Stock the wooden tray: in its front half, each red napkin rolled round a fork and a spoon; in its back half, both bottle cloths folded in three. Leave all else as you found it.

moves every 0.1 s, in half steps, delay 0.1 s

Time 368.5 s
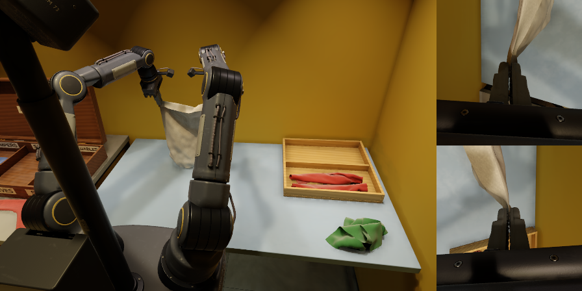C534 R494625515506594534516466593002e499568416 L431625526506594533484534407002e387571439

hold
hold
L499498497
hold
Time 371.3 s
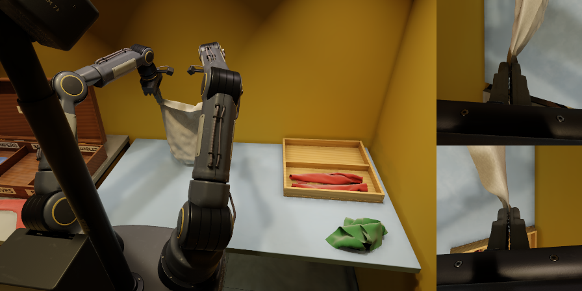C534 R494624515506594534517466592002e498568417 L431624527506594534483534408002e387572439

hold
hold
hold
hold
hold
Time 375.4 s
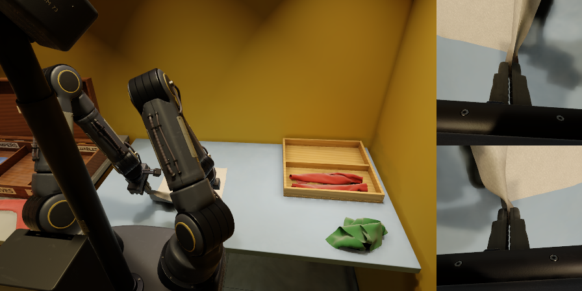C534 R482692448507592539516460590002e455565407 L418692459507592539483539410002e390564431

R499510485e479516505 L500510487
hold
hold
hold
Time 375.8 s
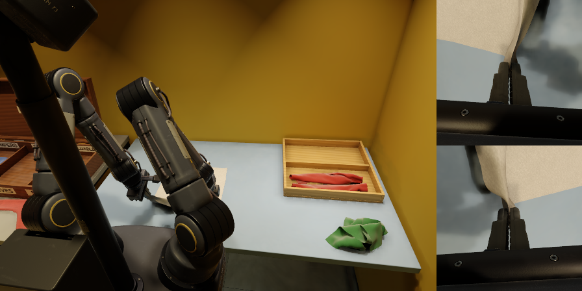C534 R482694445507591540517459590002e449569408 L418695457507591540484540410002e388567434

hold
hold
R502494501497500501500 L499494502497500501500
R507490505493500502500 L498490506493500502500
R508490507490500503500 L498488510490500503500
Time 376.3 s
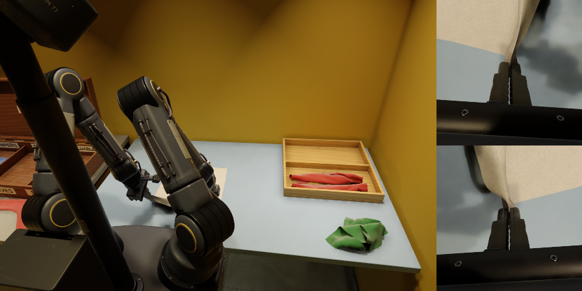C534 R482694445507592539517460590002e451568408 L418694457507592539483540410002e389566433

R509490510489500502500 L498488512488500504500
R508488512489500502500 L498488510488500504500e549480467
R508488512489500502500 L504488517490500503500e534488477
R506494513489500502500 L503492520491500501500e505500498
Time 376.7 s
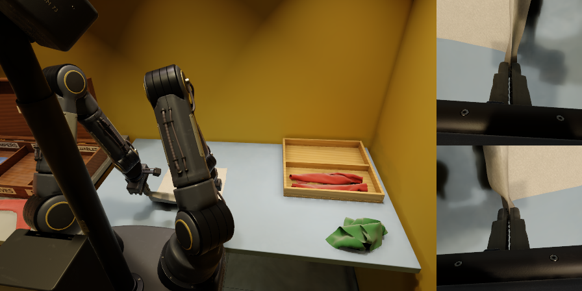C534 R484692447506595531517468593002e469562408 L417692459505595531483531407002e396561427

R506496517489500502500 L504498517487500501500e475508516
R504496518489500502500 L503500514487500501500e451516529
R504498518484500503500 L503500516484500503500e437524536
R506498524479500505500 L502498524480500503500e433534543
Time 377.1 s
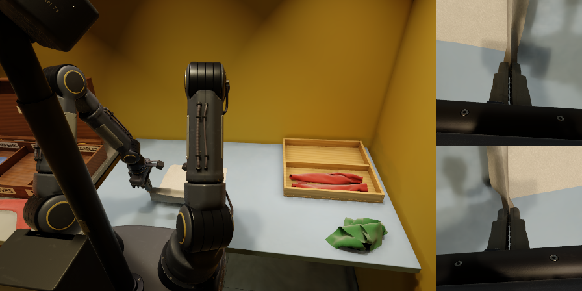C534 R485691451504597523518477596002e492561410 L418691464503597523483523404002e392563429

R507500528474500505500 L505500527475500504500
R504502529474500505500 L505502527473500503500
R503506527474500505500 L505506527473500505500
R504512525474500505500 L504514525473502505500
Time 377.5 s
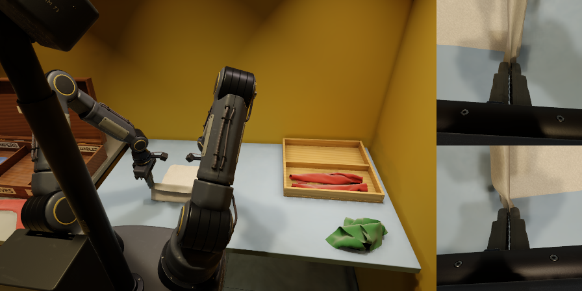C534 R487691458500600503518497598002e509571416 L419691471500600503483503402002e380573440

R505520526473500505500 L504520525475500504500
R504524523475500504500 L504522525475500504500
R503524520477500504500 L504524523477500504500
R503524520477500504500 L505526521477500504500
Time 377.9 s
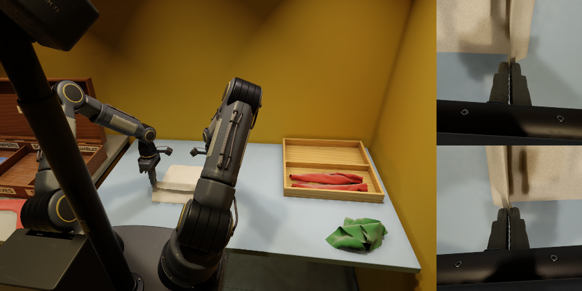C534 R488695463497599485518515597002e512580423 L420695476497599485482485403002e380582447

R505526521477500504500 L504526518479500505500
R504530518480500503500 L502528518479500505500
R503530516480500503500 L503530516480500503500
R503528516480500503500 L503530516480500503500
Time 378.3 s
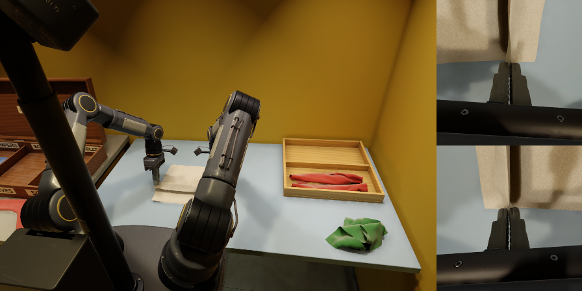C534 R488701468494595469517532593002e512593431 L421701480494595468483468407002e384595454

R503528516480500503500 L503528514482500504500
R502522511486500503500 L503520510486500503500
R500512504491500501500 L500512504491500501500
R500504500
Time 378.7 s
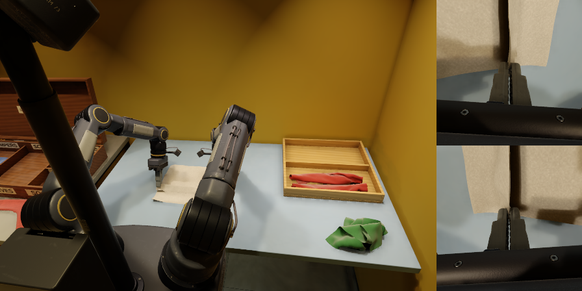C534 R489707472491589456516545588002e509607437 L422707484492589456484455412002e388609459

R499500497
hold
hold
R501498498500500500510 L501498498499500502510
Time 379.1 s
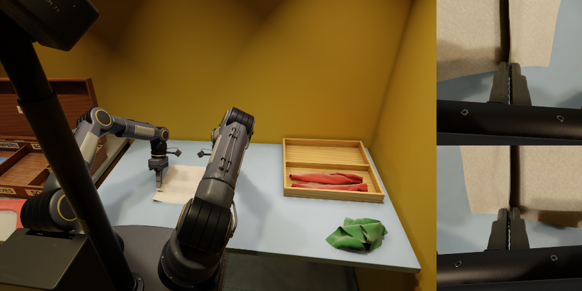C534 R489708472492588454516547587002e509608438 L422708484492589454484454413002e389610459

R501498498500500500507 L501498498499500502507
L499500497500500500500
hold
L498498499
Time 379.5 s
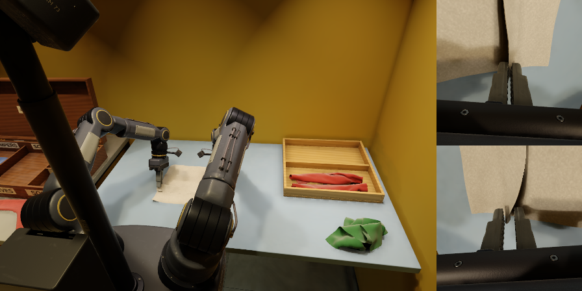C534 R489708472492588454516547587010e509608438 L422708484491588454484453413011e389610459

hold
L501498498
hold
R498496499500500500526 L500496500500500500526
R499488504 L500488504
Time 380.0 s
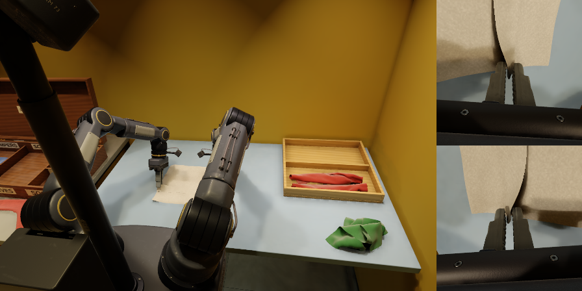C534 R489708472492588454516547587008e509608438 L422708484491588454484453413008e389610459

R501478509502500501540 L503478510501500498540
R504468517504500500540 L503468516504500500540
R505462526507500498529 L504462523509500499538
R505466532511500498500 L506464530513500499500
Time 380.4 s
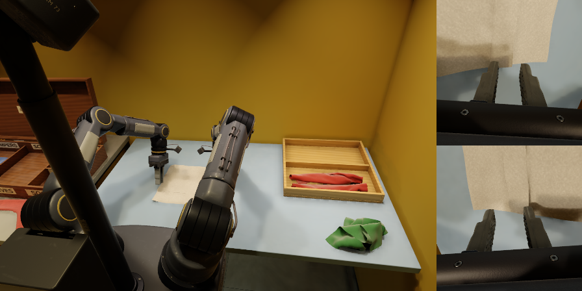C534 R490704474492589455516545588041e508606437 L422704487492589455484454412032e389609459

R506470536518500496500 L506470536518500498506
R507474539523500496497 L506474541520500497500
R507478539523500496495 L506478541523500496494
R507482543523500496500 L507484543524500494500
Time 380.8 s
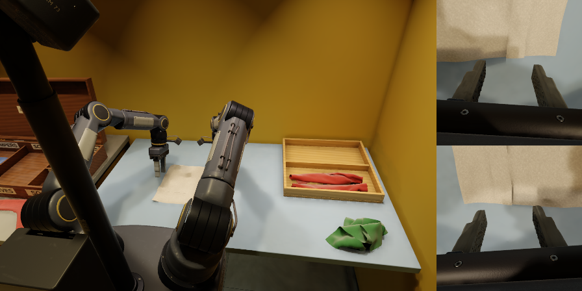C534 R491697482494594466517534592055e508601436 L424697495493594466483466408056e389604457

R507490545523500496500 L509490544523500496497
R508498546523500496496 L509498544523500496500
R507504545520500497493 L507504543520500497497
R507510545520500497500 L507510545518500496500
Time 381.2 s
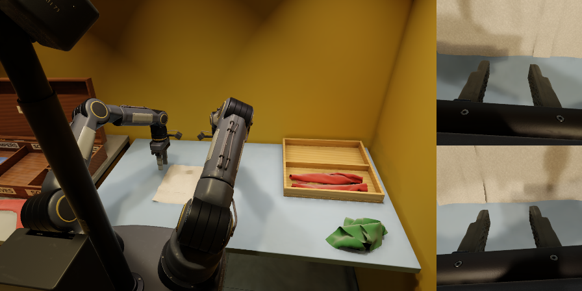C534 R493695494497599485518516597043e507599435 L426695506497599485482484403044e390601456

R508514541518500498500 L508514541518500496500
R508518541516500497500 L506518541516500497500
R507522539511500498500 L507522539511500498500
R504528534509500499500 L507530533509500499500
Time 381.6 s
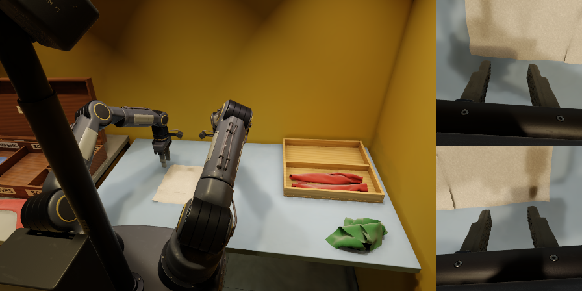C534 R494699502499600496518505598043e506602436 L428698514499600496482496402044e391604457

R504532525507500498500 L505530526506500500497
R503526514 L503524516503500499497
R502516507 L502516507503500499497
R499506502
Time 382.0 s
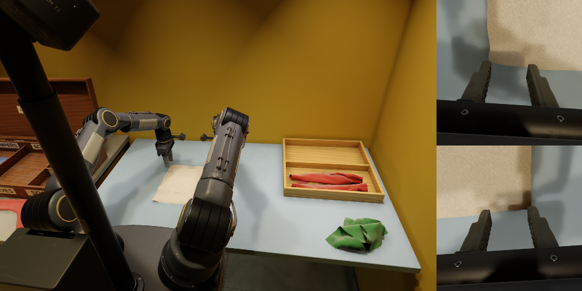C534 R495705508500600500518500598043e505609439 L429705521500600500482499402041e394612459

L501500498
hold
hold
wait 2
R500498489 L498498489500500500504
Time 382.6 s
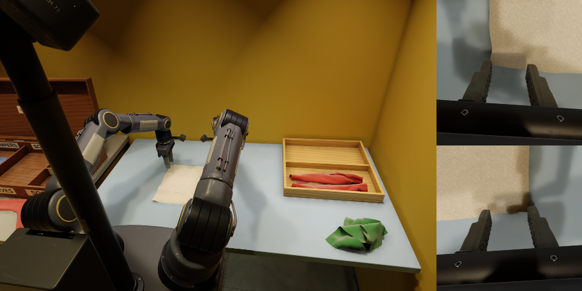C534 R495706509500600500518500598043e504610439 L429706521500600500482500402041e394612459

R498496478500500500504 L495496479500500500507
R496496466 L493494467
R495496457500500500503 L491496456500500500506
R494496453 L490498452
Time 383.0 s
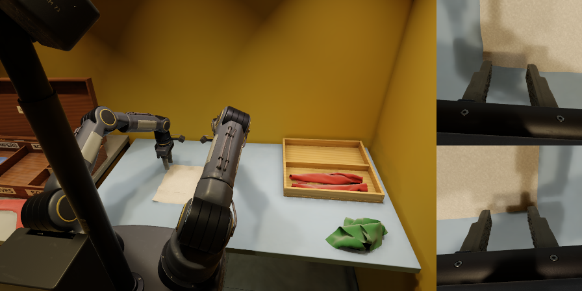C534 R495706505500600500518500598043e506606438 L428706517500600500482500402048e392608458

R493498450500500500494 L490498453500500500494
R492500452 L492500454
R493502455500500500493 L492502454500500500496
R494506453 L492506452
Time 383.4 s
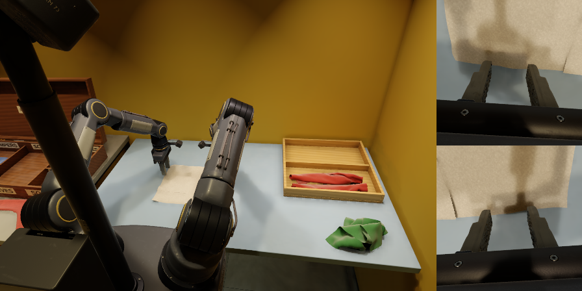C534 R493706495500600500518500598041e508598434 L426706507500600501482501402042e389600456

R493508455 L493508457
R494510466 L495510468
R497510480 L495510479
R498508489 L498506489
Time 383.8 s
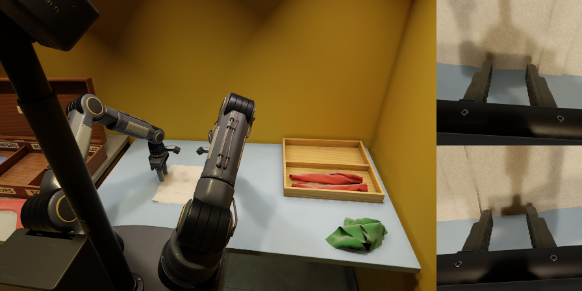C534 R492708486500600501518499598040e509594432 L425708499500600501482501402040e387595454

hold
hold
hold
R501502498 L499502497
R501506498 L499506497
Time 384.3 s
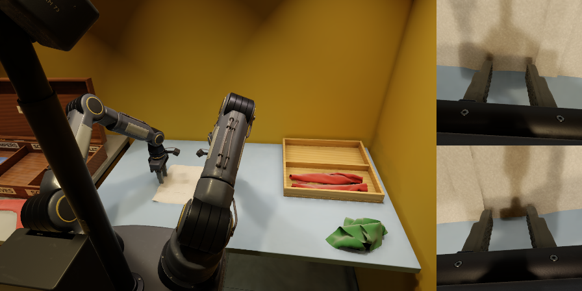C534 R492709485500600500518500598040e509594432 L424709497500600500482500402040e387596454

R500512500 L499512497
R498514499 L501516498
R499512497 L501514498
R501508498 L498508499
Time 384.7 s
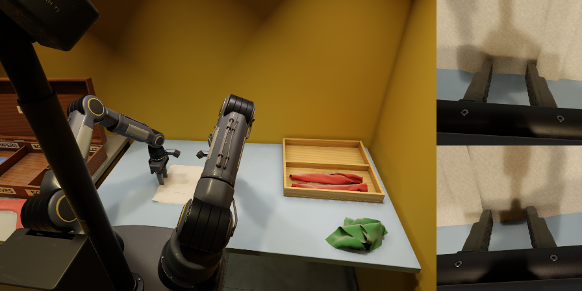C534 R492712485500600500518500598040e508596433 L425712497500600500482500402040e388598455

R501504498 L499504497
hold
L499502497
R501502498500500500494 L499502497500500500495
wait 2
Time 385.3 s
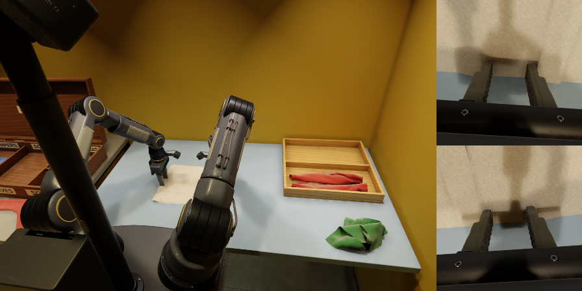C534 R492712485500600500518500598040e508596434 L424712497500600500482500402040e388598455

hold
hold
hold
R499502497500500500497 L499502497500500500496
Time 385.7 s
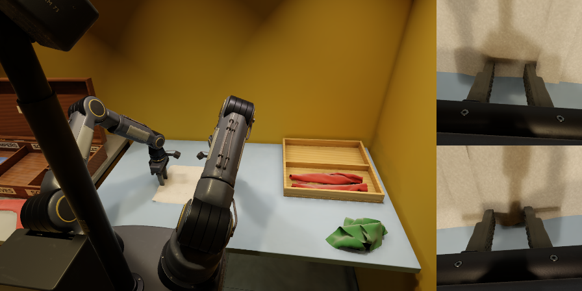C534 R492712485500600500518500598035e508596434 L424712497500600500482500402035e388598455

R499502497500500500497
R499502497500500500495 L499502497500500500496
hold
R499502497500500500496 L499502497500500500496
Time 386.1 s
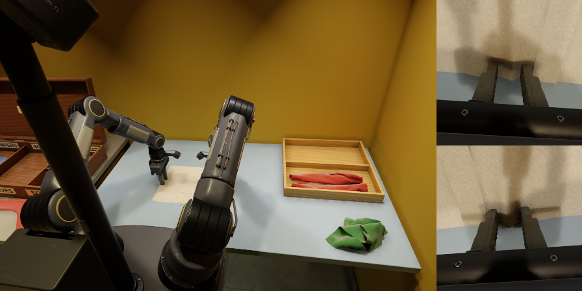C534 R492712485500600500518500598027e508596434 L424712497500600500482500402027e388598455

hold
R499502497500500500496 L501502498500500500496
hold
hold
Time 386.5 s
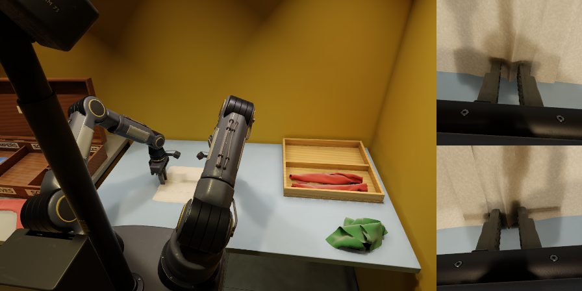C534 R492712485500600500518500598019e508596434 L424712497500600500482500402020e388598455

R501502498500500500496 L499502497500500500495
hold
R499502497500500500495 L499502497500500500497
hold
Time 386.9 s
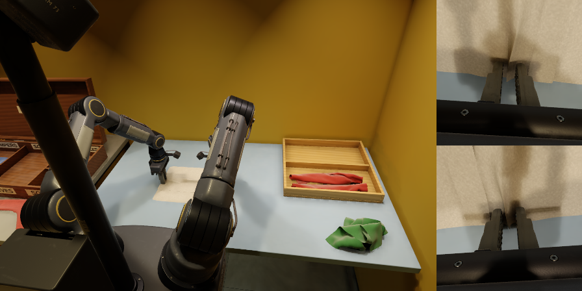C534 R492712485500600500518500598015e508596434 L424712497500600500482500402015e388598455

R499502497500500500497 L499502497500500500497
hold
R501502498500500500497 L499502497500500500497
hold
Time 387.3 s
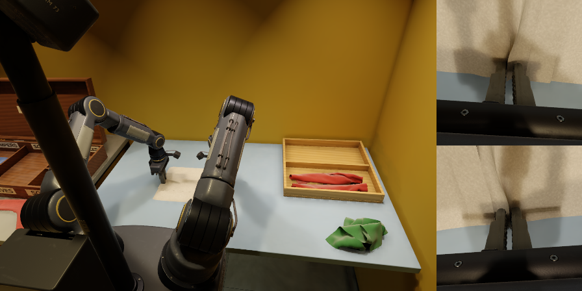C534 R492712485500600500518500598005e508596434 L424712497500600500482500402008e388598455

hold
hold
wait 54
R500490496 L499490497
R500478496 L499478497502500501500
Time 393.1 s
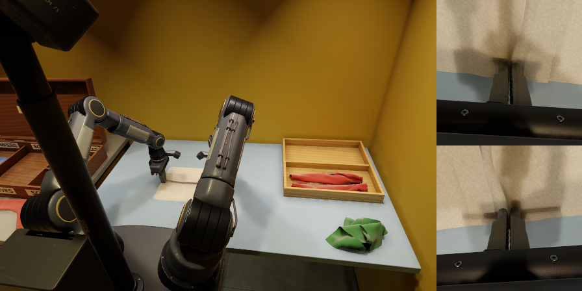C534 R492712485500600500518500598002e508596434 L424712497500600500482500402002e388598455

R499460497503500499500 L501460498504500500500
R501446498504500500500 L501446498
R500440500504500500500 L500440500504500500500
R500442500504500500500 L500442500504500500500
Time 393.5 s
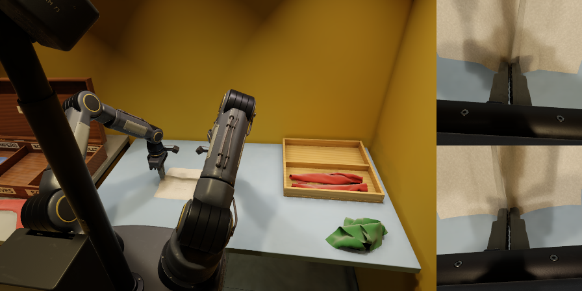C534 R492703485500600503518497598002e509590431 L424703497500600502482502402002e387592453

R500444500504500500500 L500444500504500500500
R501442498504500500500 L500442500504500500500
R501442498504500500500 L500442500505500498500
R502442501505500498500 L500442500505500498500
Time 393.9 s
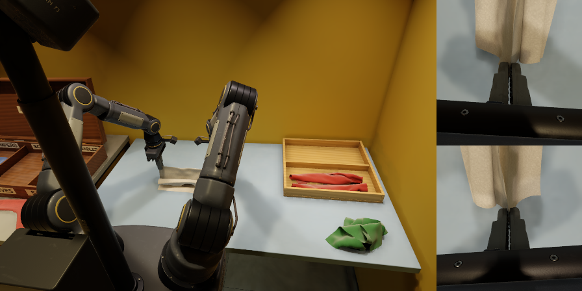C534 R492691485501600506518494598002e509582425 L424691498501600506482506402002e385584448

R502444501505500498500 L502444501504500500500
R502444501505500498500 L504444501504500500500e487476482
R504442501507500498500 L506442502507500498500
R506442502507500498500 L504444501506500500500
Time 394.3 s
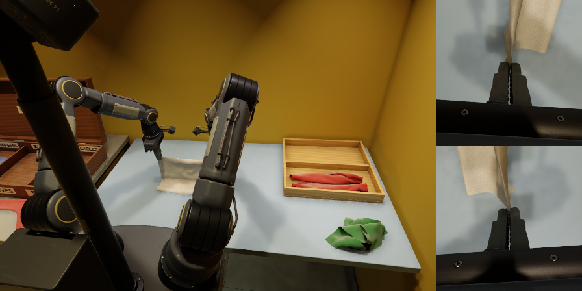C534 R493679486502599510518490598002e509575419 L425678498502599510482510402002e382577443

R507442503505500498500 L508442501506500500500
R509444504506500496500 L509442504507500498500
R509444504508500496500 L509444504507500498500
R512444502508500496500 L512444502507500498500
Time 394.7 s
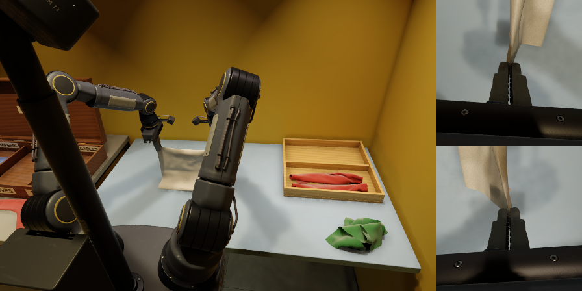C534 R495665487505599516518484597002e509567412 L427665499503599516482516403002e380570437

R515444501506500496500 L514444503509500499500
R516444504508500496500 L516444504509500499500
R518444504508500495500 L518446504509500499500
R522448504508500495500 L522448504507500498500
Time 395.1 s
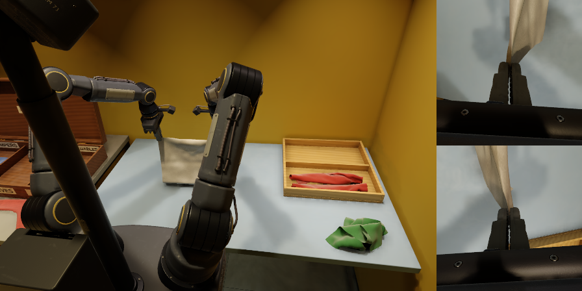C534 R498653488508597521517478596002e510563406 L431653500504597522483522404002e381565433

R529452502508500496500 L529452502507500498500
R535454503508500496500 L533454502509500499500
R538456501508498496500 L538454501509500499500
R540458502508498495500 L539458500509500499500
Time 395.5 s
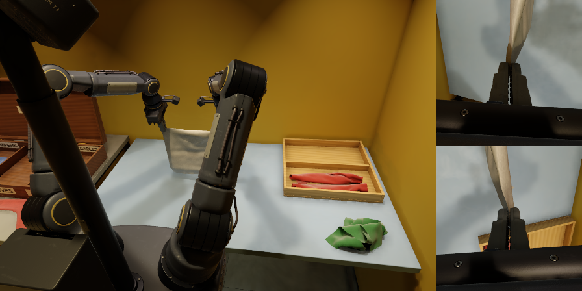C534 R504644489510596526516473595002e511561401 L437644501504596527483527405002e383564431

R542464501508500495500 L542464501507500498500
R545468500507500494500 L544468502507500498500
R549472499506500496500 L549472499507500498500
R552476498506500496500 L552478498509500499500
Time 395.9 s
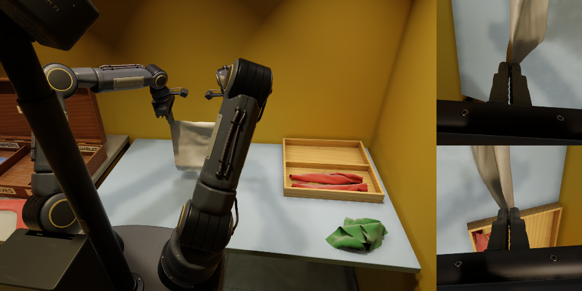C534 R515636489514594531514467593002e514558395 L448635502506594533483533407002e389563429

R554480499507500494500 L554482499507500498500
R555484497507500494500 L555484497507500498500
R553488496506500496500 L553488496507500498500
R553490496504500495500 L553490496
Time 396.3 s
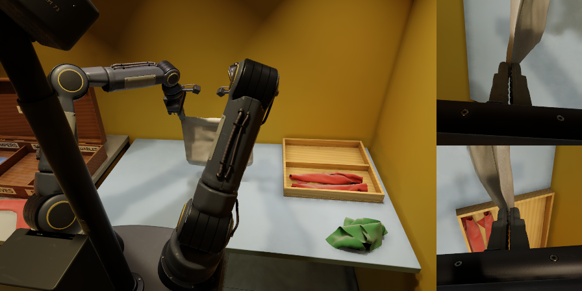C534 R526633489517592535513463592002e516558393 L459633501506593537483538409002e395563429

R553492494504498495500 L553492494504502500500
R553494494 L553494494505502498500
R543494495503500497500 L543496495
R527496497 L527498495
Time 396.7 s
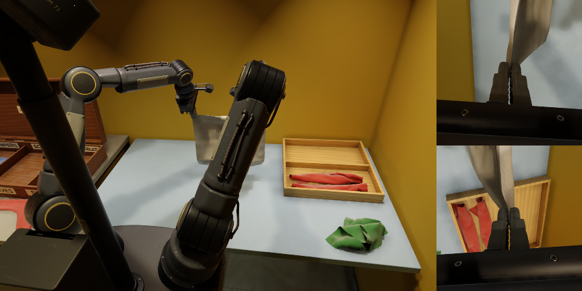C534 R538631488519591537511460591002e519558390 L470631501507591540483540410002e403566430

R511498498 L510498497
L501498498
hold
hold
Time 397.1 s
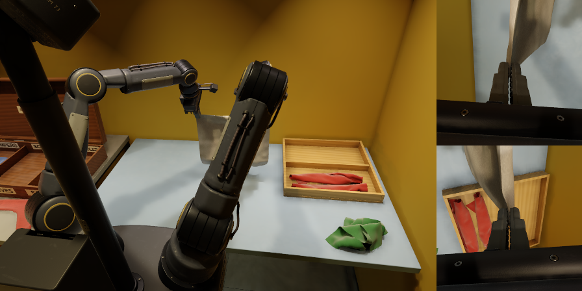C534 R541631488519590538511460591002e520559390 L473631500507591540483541410002e406567430

hold
hold
R494498498 L494498498
hold
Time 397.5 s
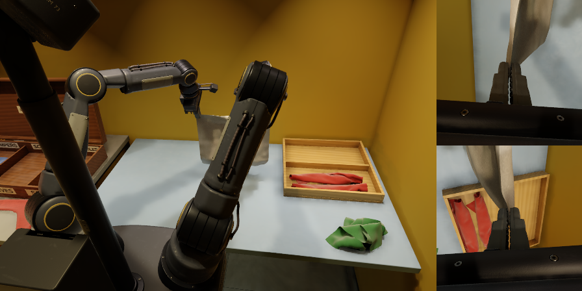C534 R541632488520590538511460591002e520559390 L473631500508591540483541410002e406567430

hold
hold
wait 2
B501498500
B503492500
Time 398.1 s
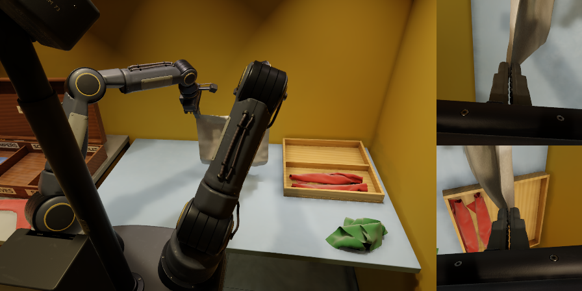C534 R540632488520590538511460591002e520559390 L473631500508591540483541410002e406567430

B506482500
B509472500
R505500498 B511464501
B513457501
